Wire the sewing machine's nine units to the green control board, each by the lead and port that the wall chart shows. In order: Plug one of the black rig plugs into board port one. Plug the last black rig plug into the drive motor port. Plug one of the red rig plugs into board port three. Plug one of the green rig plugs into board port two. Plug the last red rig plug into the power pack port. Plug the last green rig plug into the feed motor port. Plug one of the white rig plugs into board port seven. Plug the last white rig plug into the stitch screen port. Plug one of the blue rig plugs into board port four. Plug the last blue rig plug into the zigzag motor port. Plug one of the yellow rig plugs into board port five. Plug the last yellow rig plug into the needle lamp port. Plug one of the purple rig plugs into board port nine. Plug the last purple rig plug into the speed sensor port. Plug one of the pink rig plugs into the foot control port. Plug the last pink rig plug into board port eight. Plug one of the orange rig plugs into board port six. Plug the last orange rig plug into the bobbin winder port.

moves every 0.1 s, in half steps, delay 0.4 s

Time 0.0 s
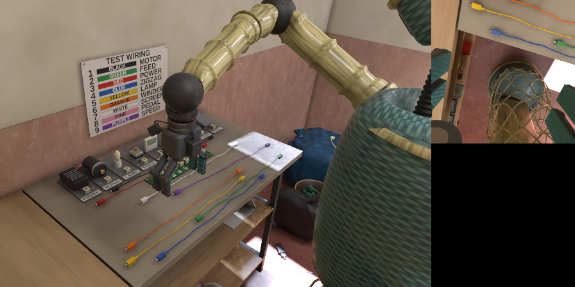C530 R483625419500600500562500578112e545539519

hold
B496500506
B485500521
R501498496 B473499539
R505496489 B465498552
B463498553
B467499545
B478499530
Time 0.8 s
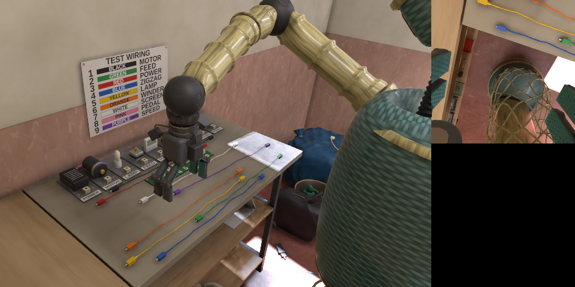C530 R485626412500600499559501581112e544540516

R499500506 B491500513
hold
hold
hold
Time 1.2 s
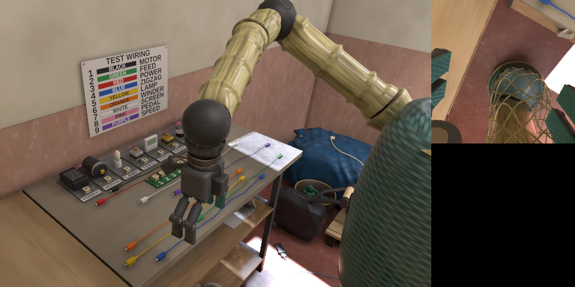C530 R498625383500600500546500589112e540539494

R504498497
hold
hold
hold
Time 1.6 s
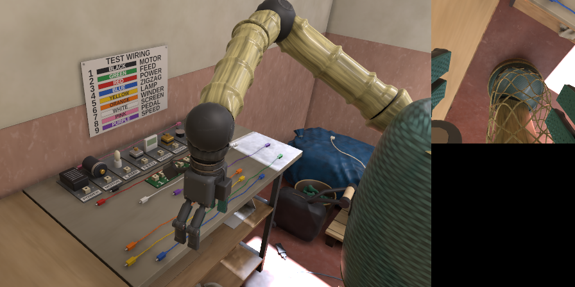C530 R498625381500600500545500589112e539539491

R500500498
R495502497499500504500
R487504496499502506500
R481506497497502508500
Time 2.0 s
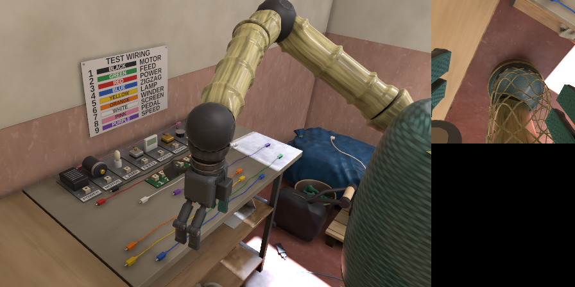C530 R499625381500600500545500589112e539539491

R477508495495502511500
R471510492494502513500
R464510491494502515500
R460510490493502519500e503490493
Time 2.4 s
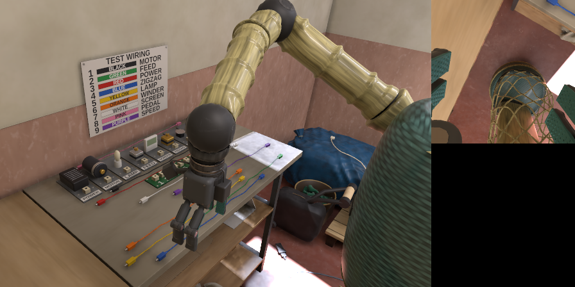C530 R497626381497600499546502589112e539539491

R456510486491502521500e505488493
R453510484489502524500e503492493
R451508485490500526500e501494494
R449506481488498526500e501492496
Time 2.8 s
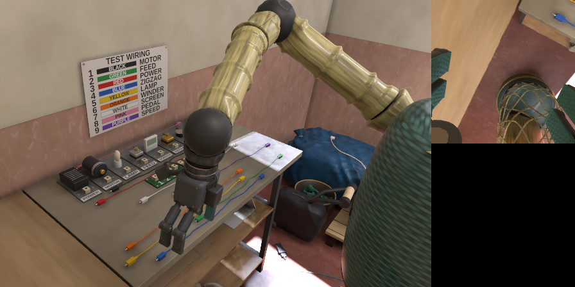C530 R491628379488599495547509588112e539540491

R449504479486496526500e501494494
R448502477484494529500e501494496
R450500475484492529500e501494496
R456498472482488527500e503492493
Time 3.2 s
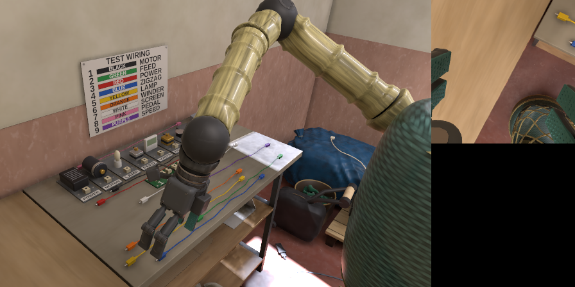C530 R481630376472595489545523586112e539538489

R461496469482484527500e503492493
R469494466481480525500e503492493
R479496465481478523500e501492494
R489498463483474521500e501492494
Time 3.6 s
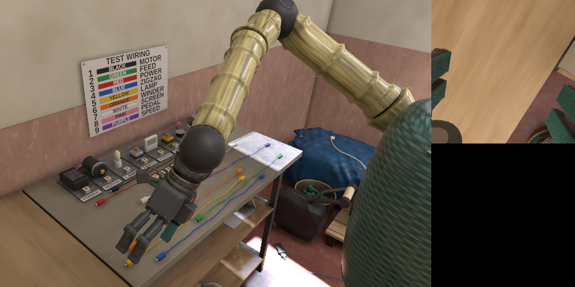C530 R469631370453585475533543584112e539537488

R501502464484470518500e501494494
R513508466486466514500e503494493
R526514470487462510500e503494493
R539520476491458505500e501494494
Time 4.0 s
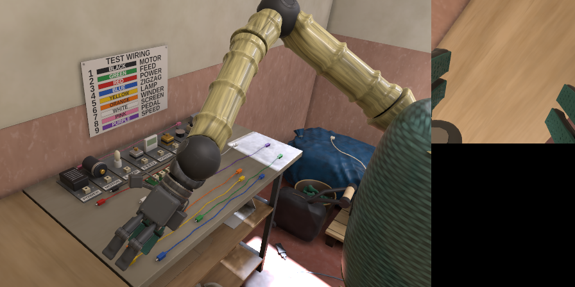C530 R463630363445571456512558580112e540535486

R550528483494456501500e501494494
R560536494497456496500e503492492
R570544506503454492500e503490490
R565548529509454491500e503490493
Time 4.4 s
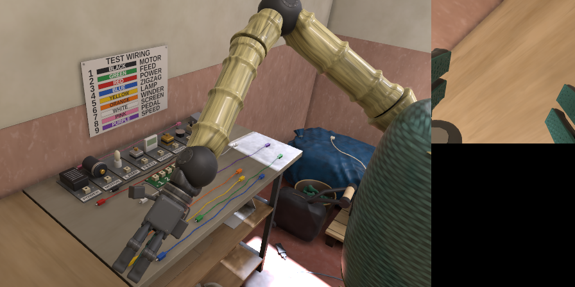C530 R466632356453561436486566574112e540534484

R523548578516458500500e510492513
R457538639520466515500e518500544
R411532697526472529500e526504569
R401534728531474532500e529508579
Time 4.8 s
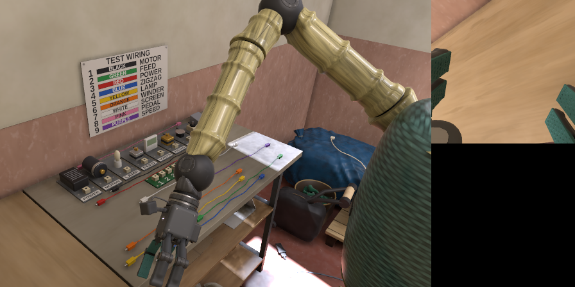C530 R480640356479562425464567565112e540532483

R414540747534474527500e533512578
R432546760538474523500e535514576
R452550772541476518500e536512572
R472550785544476514500e540512569
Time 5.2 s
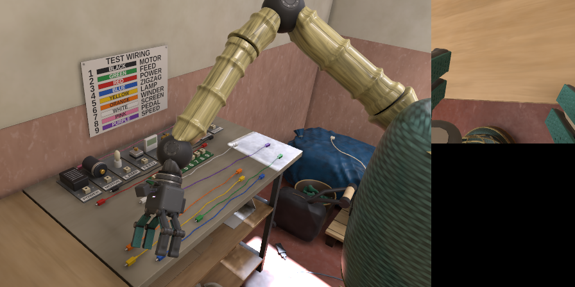C530 R469649389487572432440549563112e544533492

R491550792548476509500e540514565
R502550813553476507500e539514559
R516550825557476504500e531512546
R537548792555478492500e521514531
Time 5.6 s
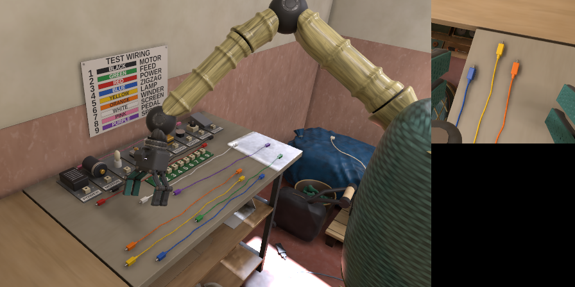C530 R456659445486586451422521559112e551537510

R558538712548488479500e504514516
R568530654542498470500e494512503
R569518630542502468500e490512499
R568510624542504468500e490514499
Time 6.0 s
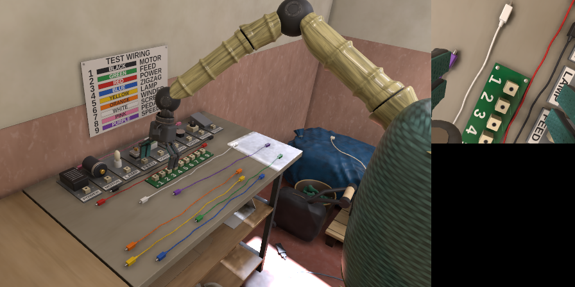C530 R456668504488597479413500549112e560541525

R564502620540506470500e490516501
R561496617540506472500e490516501
R556486609539506474500e492514501
R550480598537506477500e494514501
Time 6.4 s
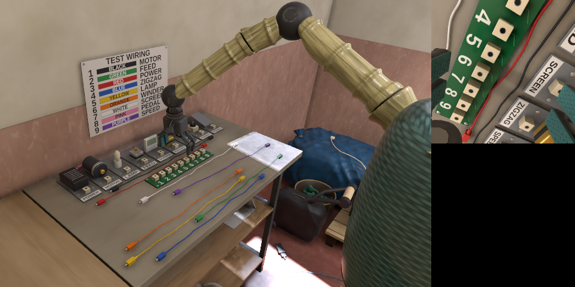C530 R470675543507599509410502544112e561545529

R545476591537506479500e494516503
R542472583536506481500e494514503
R539472575534504483500e494512501
R533470564530504486500e496510501
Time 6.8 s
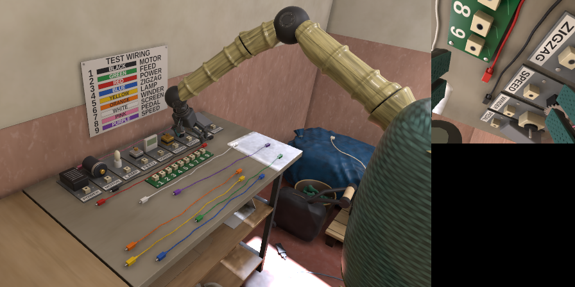C530 R485674571530588538414507550112e560548530

R531472550527506488500e496510503
R532478540525506488500e497512505
R532488526523506489500e499512506
R528494514519506491500e499512506
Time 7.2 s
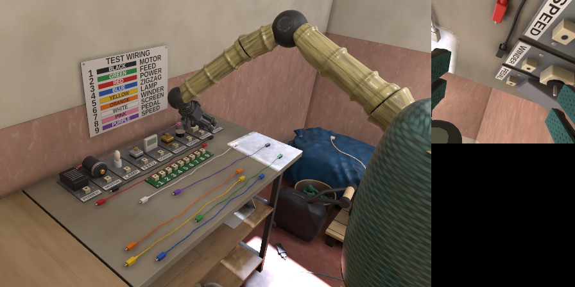C530 R492669587541573555417505555112e559551531

R525496507513504492500e501508504
R520496501509504495500e501506504
R514496500508502497500e501504504
R508498499504502497500
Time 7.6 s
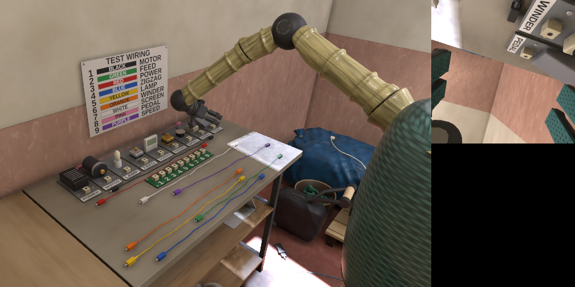C530 R500664597550557566420501560112e559554533

R504500499
hold
hold
hold
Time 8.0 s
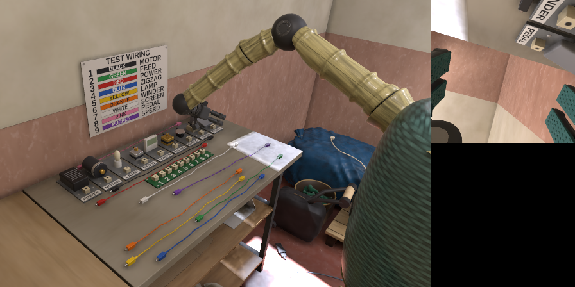C530 R504663598553551568421500562112e560555534

hold
hold
R500498498
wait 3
R500502498502500500460
R500508498502500500460
R500514500500500500460
R500516500500500500460
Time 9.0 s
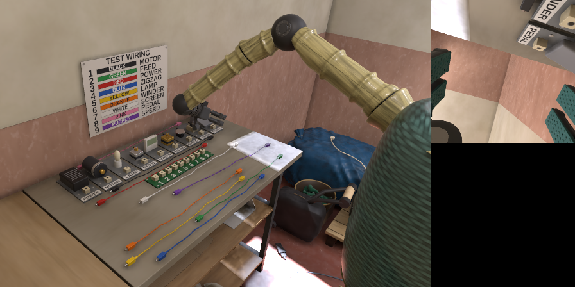C530 R504663598554550568422500562112e560555534

R502520500500500500460
R500526498500500500467
R498534500500502500500e491530505
R496540503500504500500e489538508
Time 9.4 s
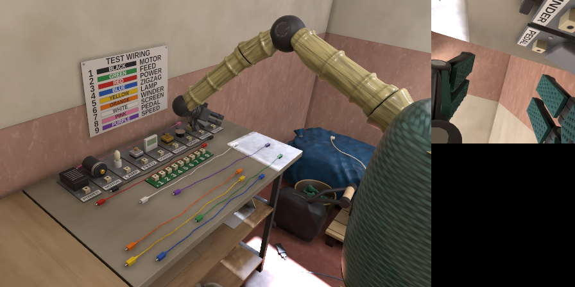C530 R504665598554550568422500562068e559556534

R498546502500504500500e486540504
R498544502e486534500
R500540498e488532502
R500532498502500502500
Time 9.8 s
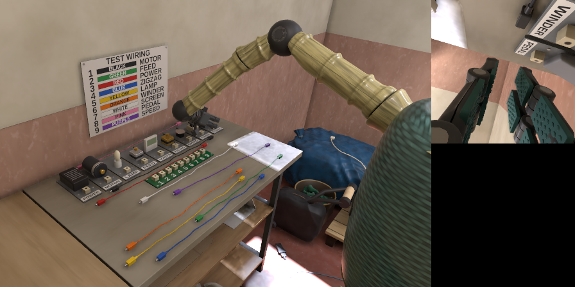C530 R504670598554550568422500562024e557560534

R502524498
R500512500500500500500
hold
hold
